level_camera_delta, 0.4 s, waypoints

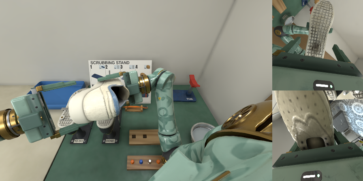R -106 273 285, -97 10 -23, 20 86 -47, 90. L -166 248 216, 86 9 50, -18 -86 48, 110. Base. Head -38 42. Camera 1425, 0 67 74, 100 0 0

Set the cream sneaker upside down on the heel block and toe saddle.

R500499499500500500491 L555506535500505498500 B500500500
